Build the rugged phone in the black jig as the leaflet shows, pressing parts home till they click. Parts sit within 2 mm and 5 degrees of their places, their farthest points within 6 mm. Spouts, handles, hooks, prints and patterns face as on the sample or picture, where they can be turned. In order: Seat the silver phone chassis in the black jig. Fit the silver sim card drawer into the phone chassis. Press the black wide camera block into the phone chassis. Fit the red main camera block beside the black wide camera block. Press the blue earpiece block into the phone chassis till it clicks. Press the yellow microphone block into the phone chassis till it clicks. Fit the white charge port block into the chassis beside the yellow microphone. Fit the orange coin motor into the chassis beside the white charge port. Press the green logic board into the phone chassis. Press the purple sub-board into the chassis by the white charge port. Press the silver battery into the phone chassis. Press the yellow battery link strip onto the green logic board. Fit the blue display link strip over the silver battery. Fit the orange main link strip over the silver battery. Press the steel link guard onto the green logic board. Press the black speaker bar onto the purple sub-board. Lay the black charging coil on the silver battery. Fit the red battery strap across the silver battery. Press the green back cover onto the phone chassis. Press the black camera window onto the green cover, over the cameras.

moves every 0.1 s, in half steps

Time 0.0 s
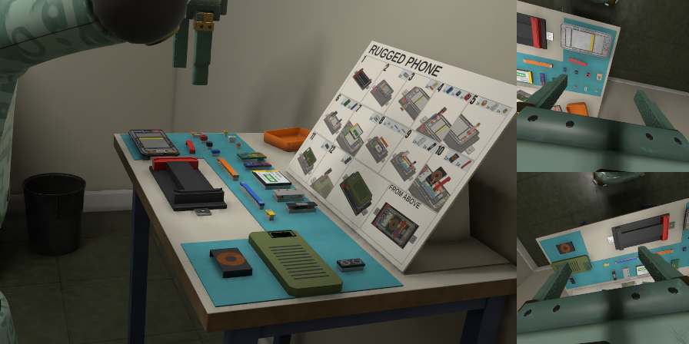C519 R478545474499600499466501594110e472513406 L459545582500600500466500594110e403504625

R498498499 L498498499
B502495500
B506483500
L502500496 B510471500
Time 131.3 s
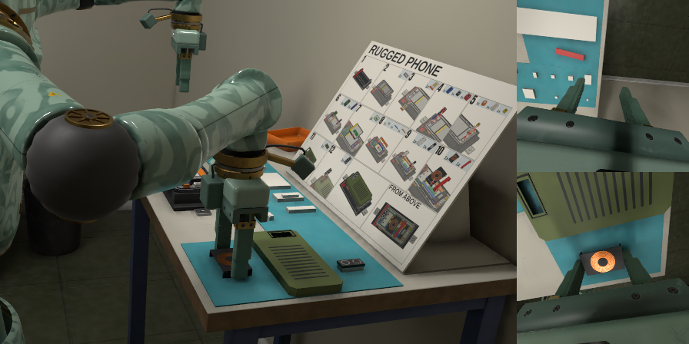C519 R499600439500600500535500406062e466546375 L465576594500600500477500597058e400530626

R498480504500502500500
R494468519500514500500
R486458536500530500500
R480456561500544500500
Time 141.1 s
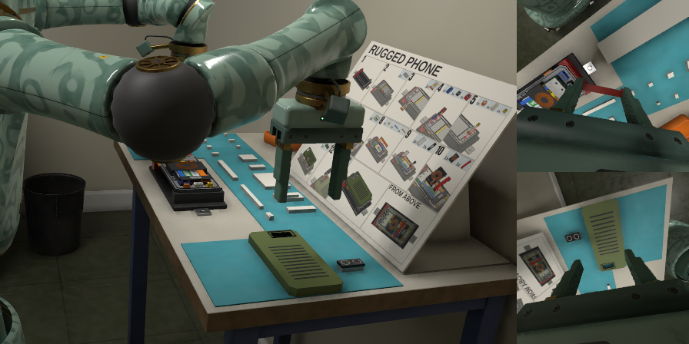C519 R522576446500600500406500465069e481536388 L472584542500600501540499592062e438534602

L520496395498552499500e561512416
L520502395500552500500e555518411
L522508396500550500500e548524407
L520516400499550497500
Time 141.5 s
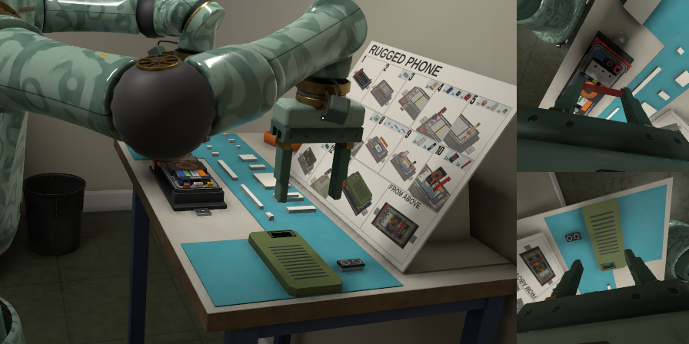C519 R522576446500600500406500465069e481535388 L477584516499600501576500565062e451537582

L518526410499550497500
L514528438498544499500
L506524466498534499500
L501514487499518497500
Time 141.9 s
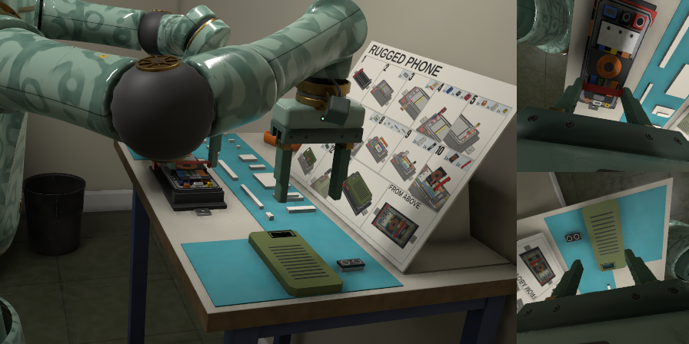C519 R522576446500600500406500465069e481535388 L480590501499600500593501538062e455544568

L501504498
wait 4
L499500502
hold
hold
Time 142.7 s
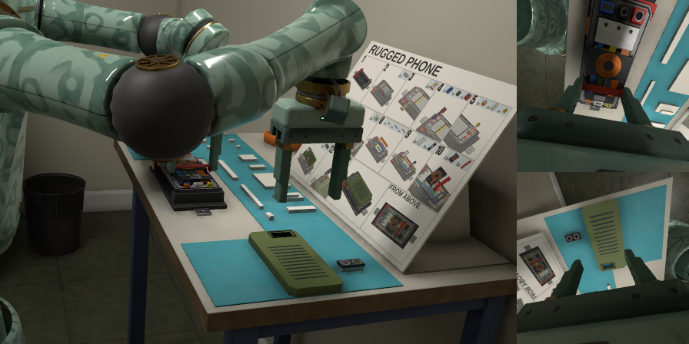C519 R522576446500600500406500465069e481535388 L480590501500600500593500536062e455545568

hold
L500506500
L499512502
L497514501
L498512499
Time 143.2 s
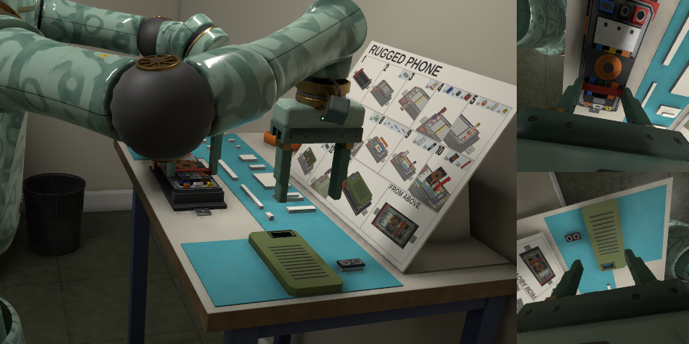C519 R522576446500600500406500465069e481535388 L480593502500600500593500536062e454547568

L498510499
L499510502
L499514502
L499518502
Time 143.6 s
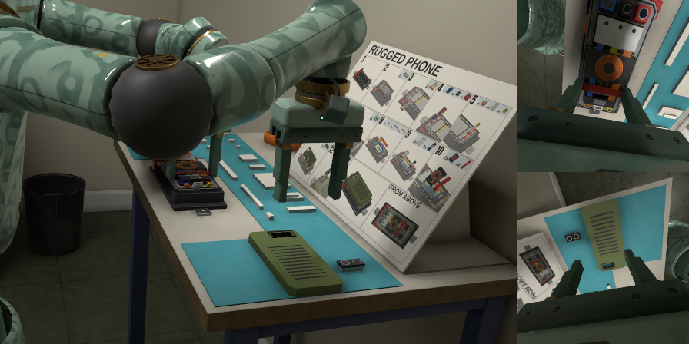C519 R522576446500600500406500465069e481535388 L480594501501600500593499536062e454548568

L499524502
L499528502e498528499
hold
L499528502501500503500
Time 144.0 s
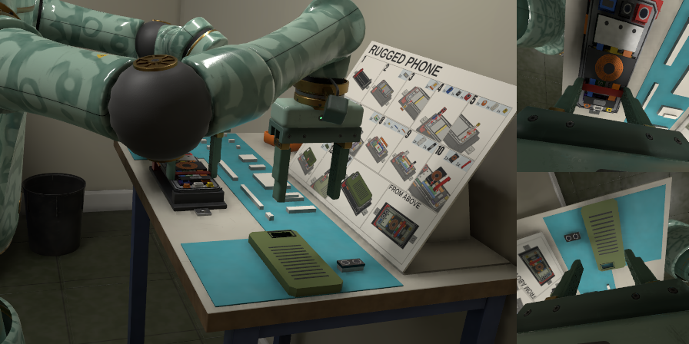C519 R522576446500600500406500465069e481536388 L480594501501600500593500536062e454549568

hold
hold
L499516502
L499504502502500501510
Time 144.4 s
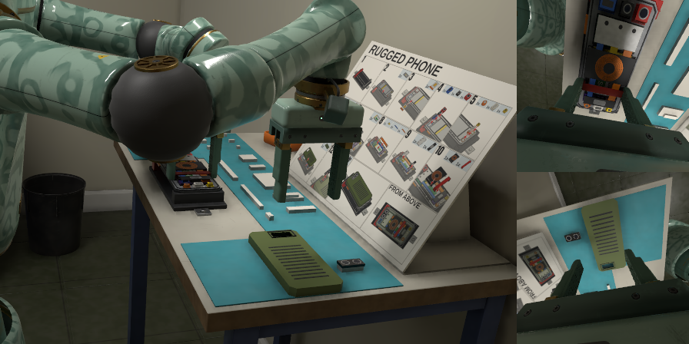C519 R522576446500600500406500465069e481536388 L480594501500600500593500536064e455548568

L499502502500500500507
R497500501500500500523 L496500500
R494510499 L496488500
R494528499 L497474503
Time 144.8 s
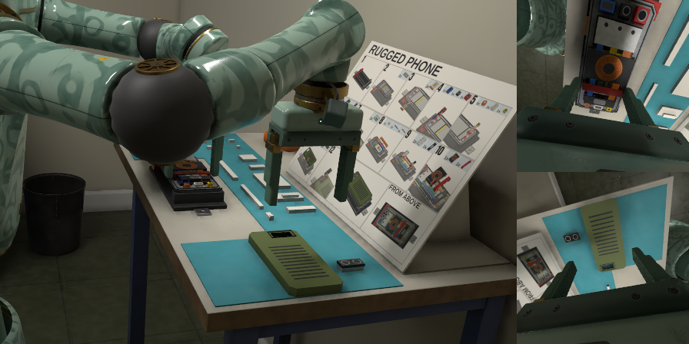C519 R522578446500600500406500465092e481536388 L480592502500600500593500536069e455547569

R491558496 L493466521
R489580495 L486466542
R490568498 L476466564
R494542499 L471466581e473478576
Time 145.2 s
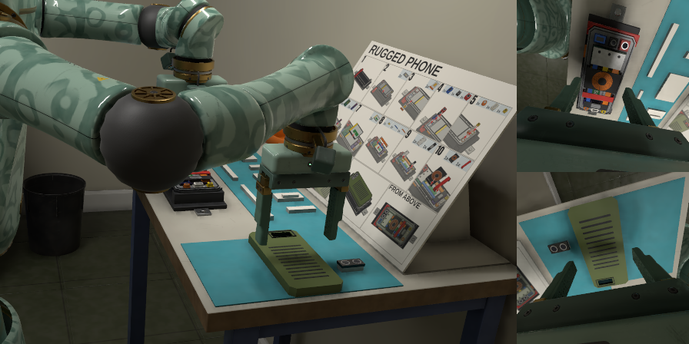C519 R520592445499600500406500465092e479542386 L476585512501600500593500536069e453541577

R496518500 L468468588e464482581
L467472590e458482580
L467474590e452482579
L467474590e447484575
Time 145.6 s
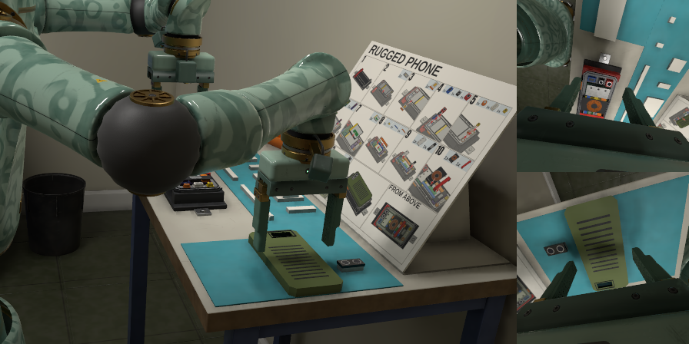C519 R520594445500600500406500465092e478543386 L470579531501600499593500536069e443538595

L468476593e442484573
L468478593e436486570
L466478592e432492564
L466478592
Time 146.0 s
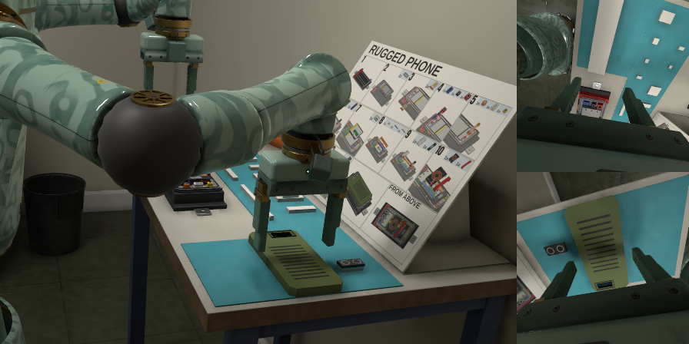C519 R520594445500600500406500465092e478543386 L464574549501600500593500536069e429536611

L466482592
L468482593
L467484595
L465486594
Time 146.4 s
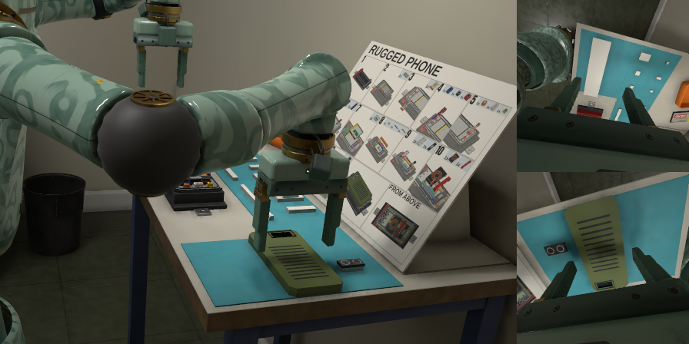C519 R520594445500600500406500465092e478543386 L456570571500600499593500536069e411534622

L467490590
L469492585502500501500
R500500500 L478494565
L487498540
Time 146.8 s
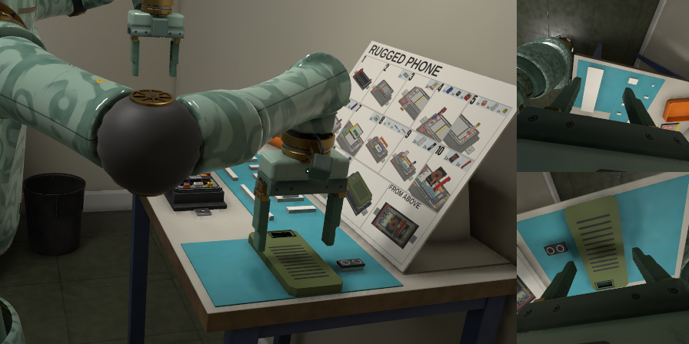C519 R520594445500600500406500465092e478543386 L450569587500600500593500536069e395535628

L494500519
hold
L498498499
hold
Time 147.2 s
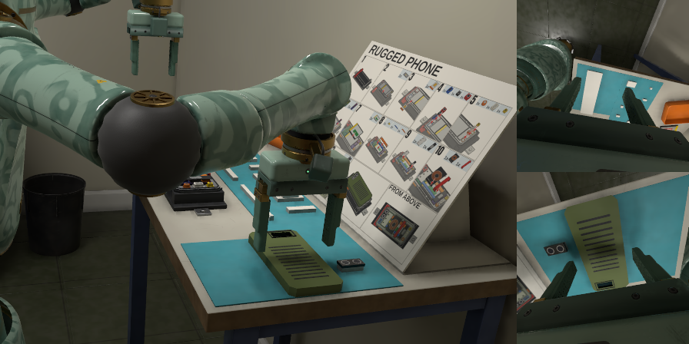C519 R520594445500600500406500465092e478543386 L450569588500600500593500536069e393535628

R498500499
R498510499
R500522500
R500524500
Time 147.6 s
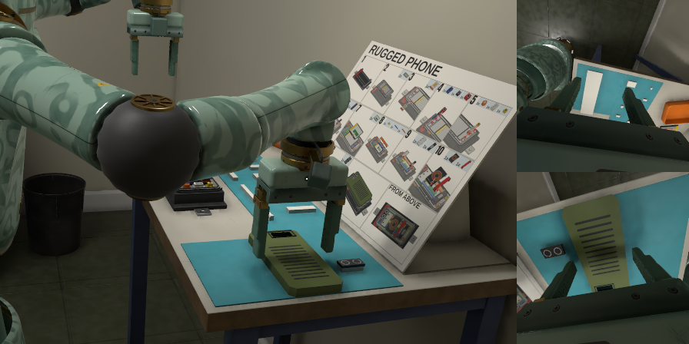C519 R520596445500600500406500465092e478544386 L450569588500600500593500536069e393535628

R500520500
R498514499
R498508499
hold
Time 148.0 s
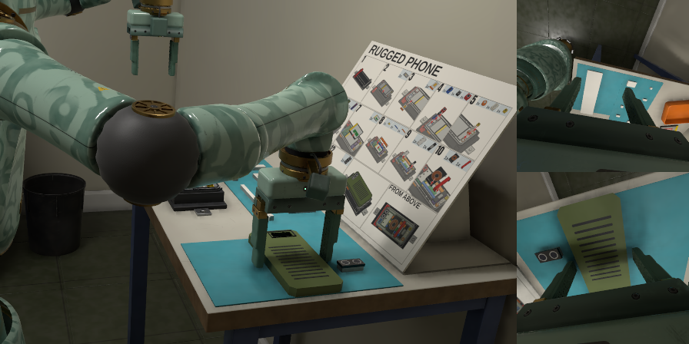C519 R520600445500600500406500465092e478546386 L450569588500600500593500536069e393535628

R500500500
R500500500500500500460
R500500500500500500460
R498500499500500500460
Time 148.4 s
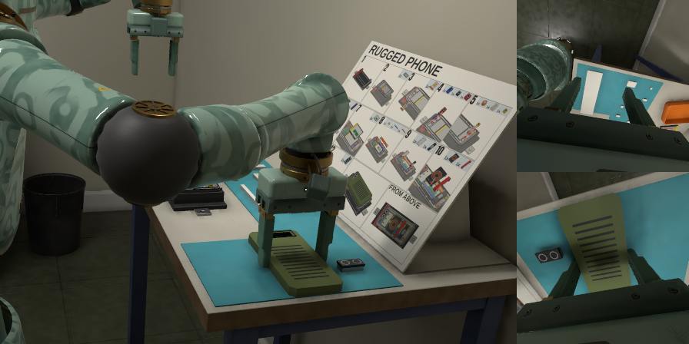C519 R520600445500600500406500465075e478546386 L450569588500600500593500536069e393535628

R498498499500500500490
R498498499500500500490
R500490500500500500490
R497480501
R489466515
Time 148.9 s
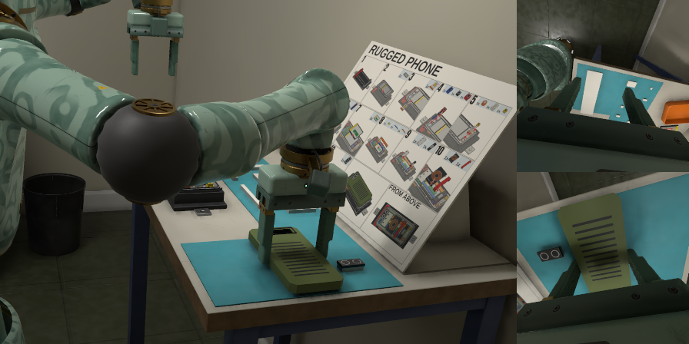C519 R520598445499600500406499465075e478545386 L450569588500600500593500536069e393535628

R477456533
R462456557
R448460578
R442468588
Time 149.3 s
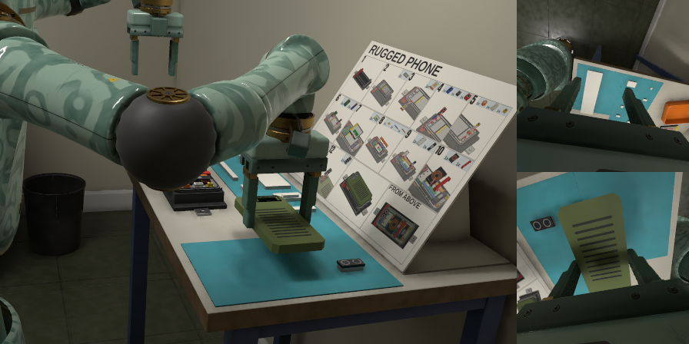C519 R512589456500600500406500465075e483543391 L450569588500600500593500536069e393535628

R439476589
R439482589
R438486591
R437492593
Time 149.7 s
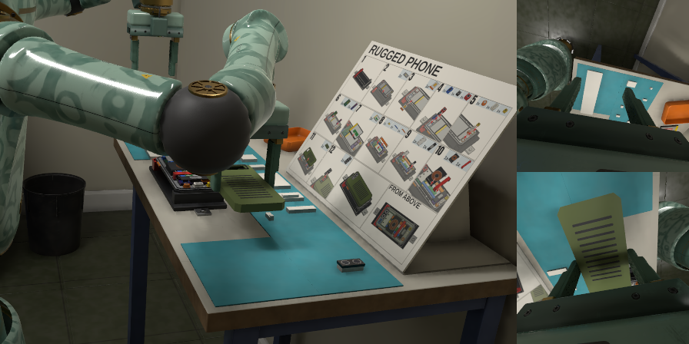C519 R499585476500600499406500465075e491543405 L450569588500600500593500536069e393535628

R438496591
R438500591
R436504590
R440508587
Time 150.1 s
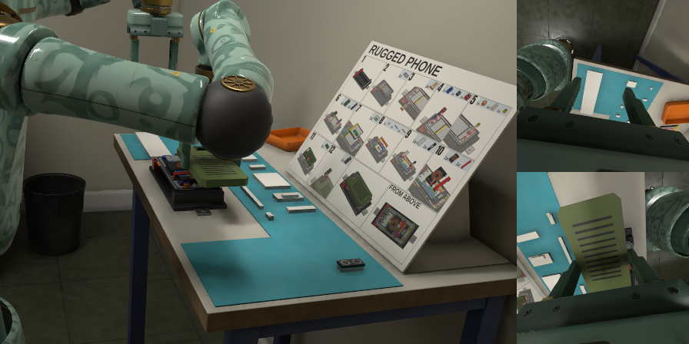C519 R486585495500600499406500465075e496546426 L450569588500600500593500536069e393535628

R446514579
R459516558
R474514534
R490508513
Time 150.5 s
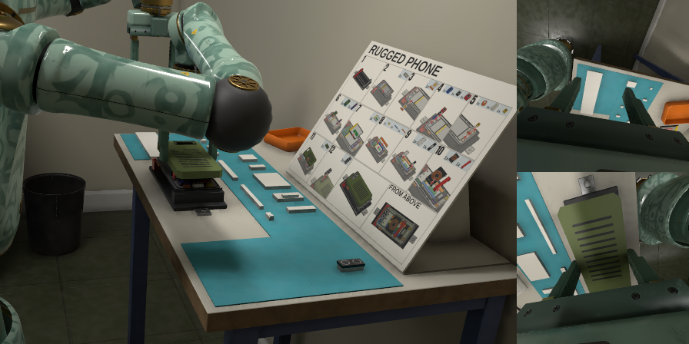C519 R477588508500600499406500465075e497549441 L450569588500600500593500536069e393535628

hold
hold
hold
hold
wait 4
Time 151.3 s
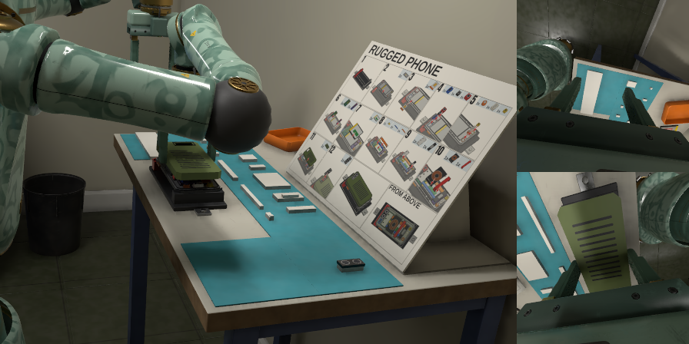C519 R477589509500600500406500465075e497549441 L450569588500600500593500536069e393535628

R500510500
R500520500
R498520499
R498512499
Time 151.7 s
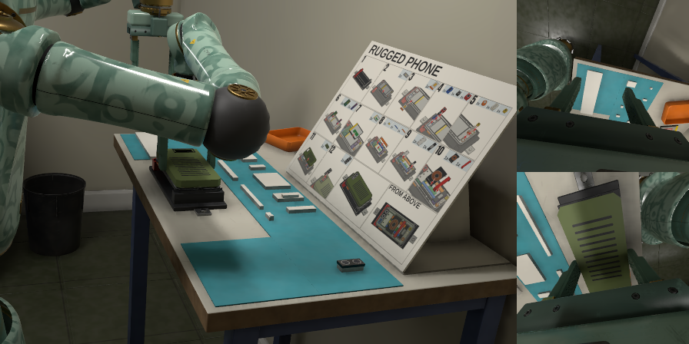C519 R477592509500600500406500465075e496551441 L450569588500600500593500536069e393535628

R500510500
R500510500
R501516498
R501522498
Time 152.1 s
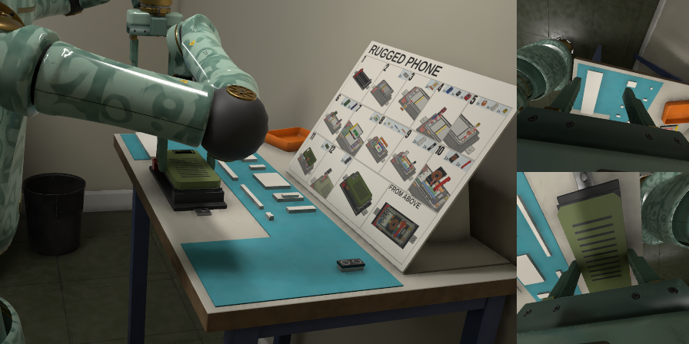C519 R477593509500600500406500465075e496552441 L449569588500600500593500536069e393535628

R501526498
R499528497500498500500
R501530498
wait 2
R501516498
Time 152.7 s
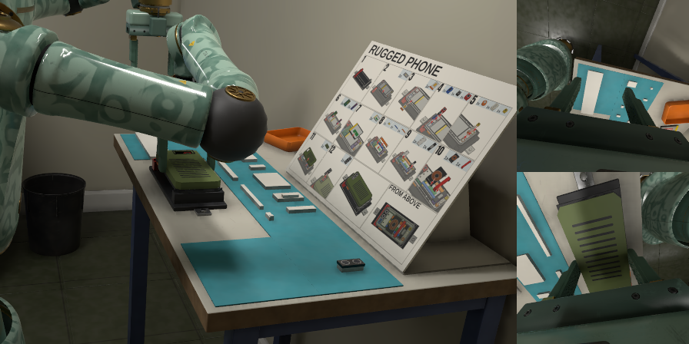C519 R477593509500600500406500465075e496552440 L449569588500600500593500536069e393535628

R499506497500500500510
R499502497500500500507
R500494500
R500482500
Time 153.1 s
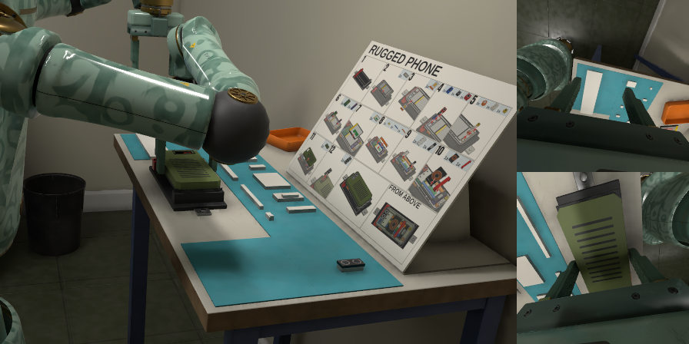C519 R477593509500600500406500465082e496552440 L450569588500600500593500536069e393535628

R502472496
R516468483
R533468464500500500470
R554476443
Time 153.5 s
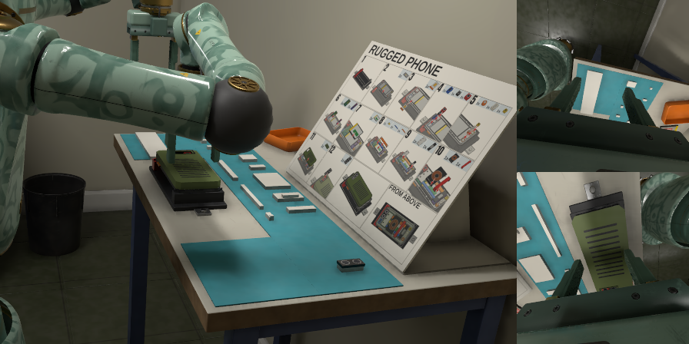C519 R480587505500600500406500465053e497548436 L450569588500600500593500536069e393535628

R568486430
R575494424
R576498422
R576502422
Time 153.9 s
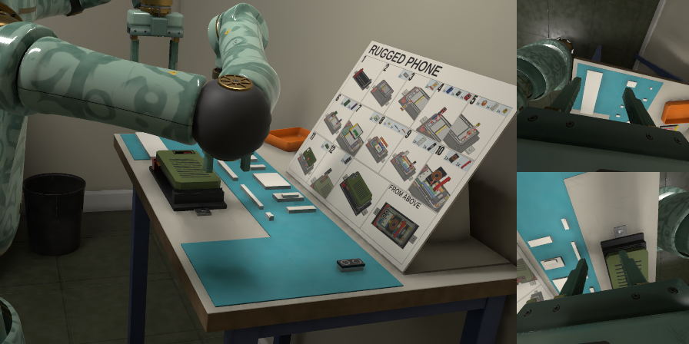C519 R496585489499600501406500465052e495544418 L450569588500600500593500536069e393535628

R576504422
R576506422
R575508424
R575512424498500499500
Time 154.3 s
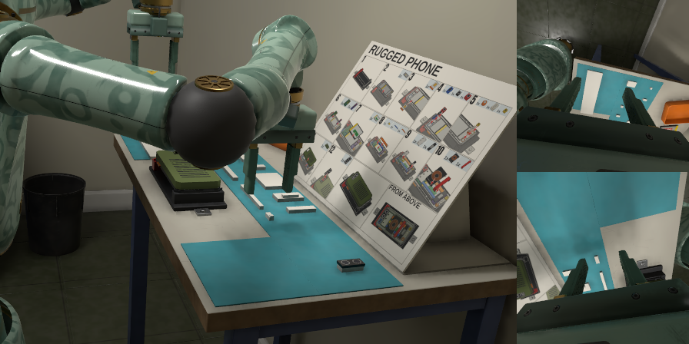C519 R513586473499600501406499465052e490542405 L450569588500600500593500536069e393535628

R573514423
R573514423
R573516423
R572520427
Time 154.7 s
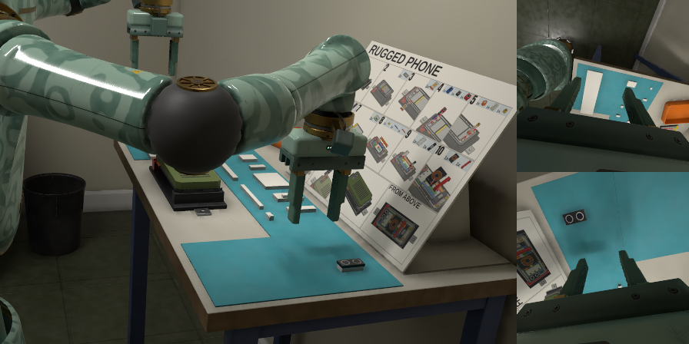C519 R527589458499600501406499465052e487542398 L450569588500600500593500536069e393535628

R567524433
R549522449
R528516471
R512508488
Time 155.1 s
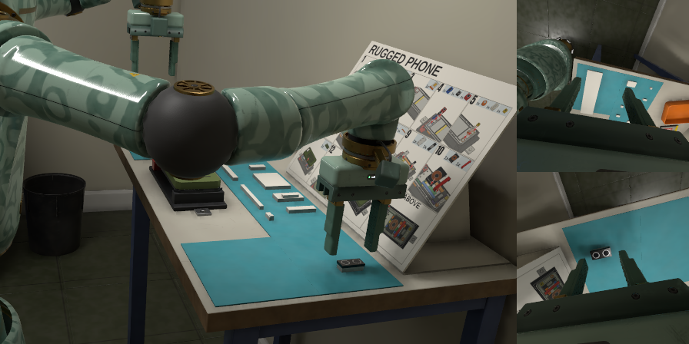C519 R540594445499600501406499465052e486542397 L450569588500600500593500536069e393535628

hold
hold
hold
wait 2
R499498502
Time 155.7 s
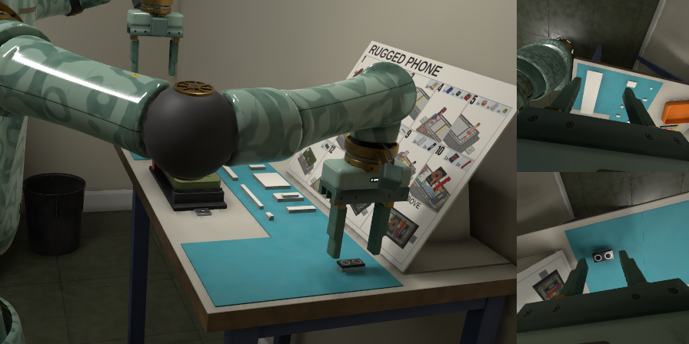C519 R541595445499600500406499465052e486543397 L450569588500600500593500536069e393535628

hold
R497498501
hold
hold
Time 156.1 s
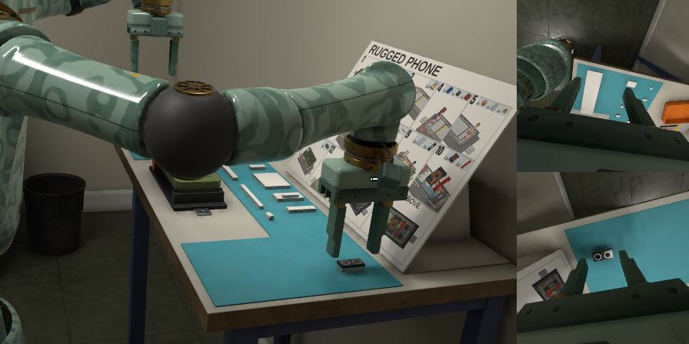C519 R540594445499600500406499465052e487543397 L450569588500600500593500536069e393535628

R500508500
R500516500
R497516501
R498512499
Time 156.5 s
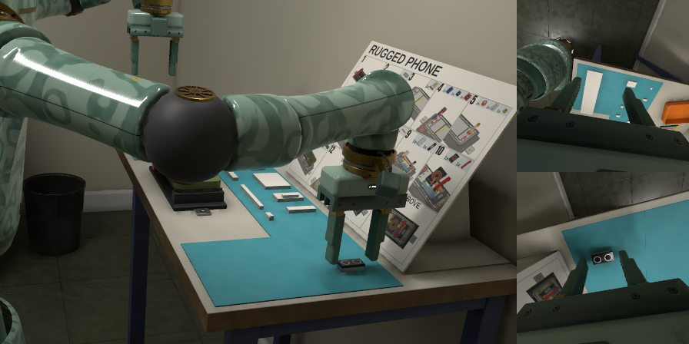C519 R540597445499600500406499465052e486544397 L450569588500600500593500536069e393535628

R500508500
R500504500
R498502499
R498500499500500500460
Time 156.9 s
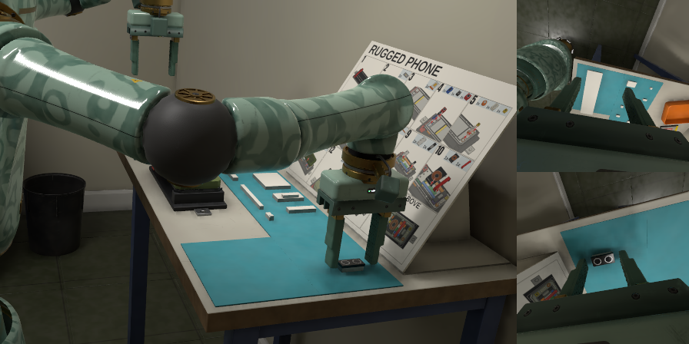C519 R540599445499600500406499465052e486544397 L450569588500600500593500536069e393535628

R498500499500500500460
R500498500500500500460
R500498500500500500490
R498498499500500500490
R498490499500500500490
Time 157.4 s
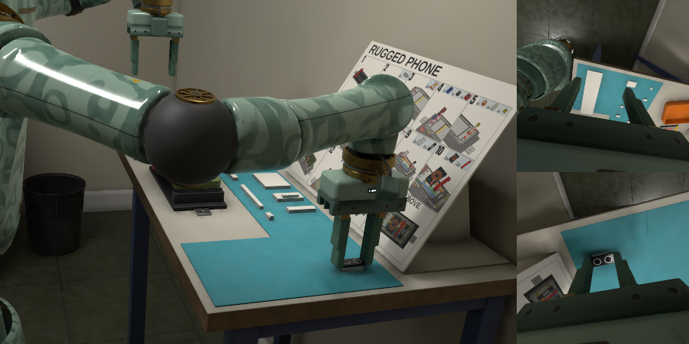C519 R540599445499600500406499465035e486544397 L450569588500600500593500536069e393535628

R497480503
R487470514
R474462530
R458460549
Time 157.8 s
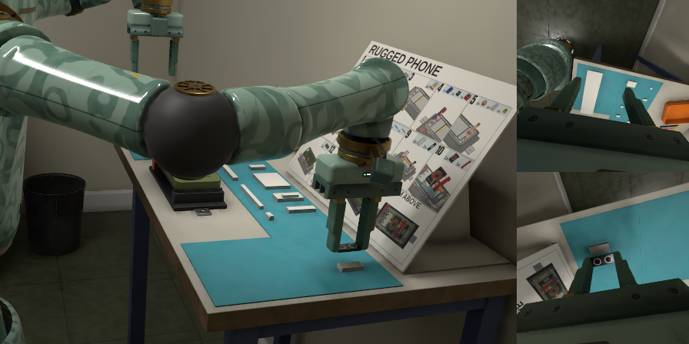C519 R538593448499600500406500465035e487542397 L450569588500600500593500536069e393535628

R444464567
R438474575
R437480577
R436484577
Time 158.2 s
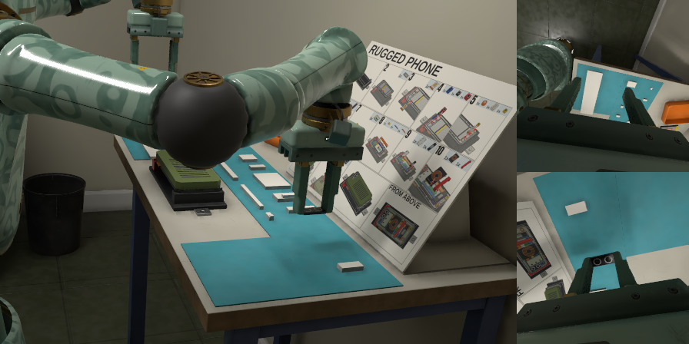C519 R525587464500600500406500465035e489541402 L450569588500600500593500536069e393535628

R435486578
R434488580
R435490578
R435494578
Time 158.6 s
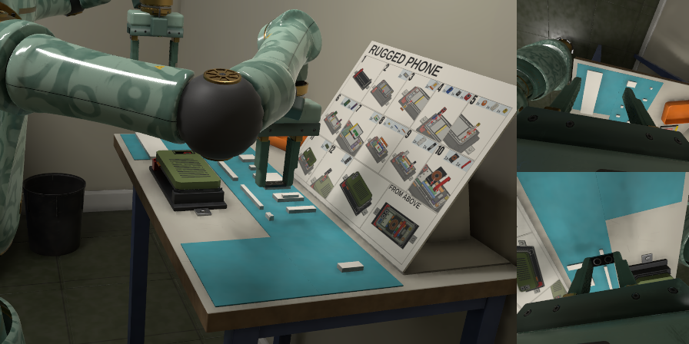C519 R513584478500600500406500465035e493541412 L450569588500600500593500536069e393535628

R435496578
R435496578
R436498577
R434500576
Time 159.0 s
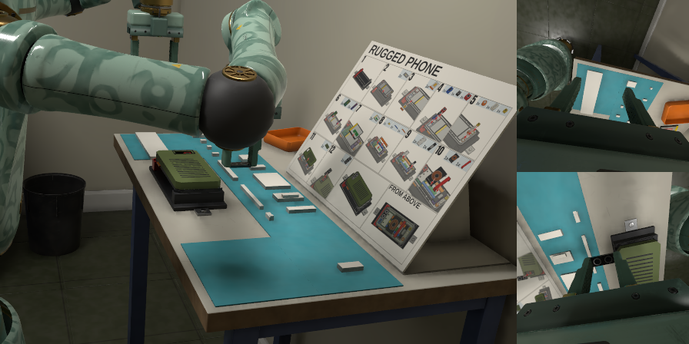C519 R497584497500600500406499465035e497543427 L450569588500600500593500536069e393535628

R433500578
R435502578
R436504577
R436508575
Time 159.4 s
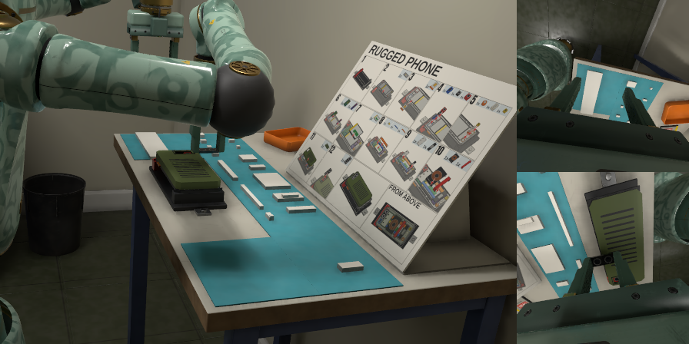C519 R483584514499600499406499465035e497545445 L450569588500600500593500536069e393535628

R441510568
R456510550
R474508530
R488504512
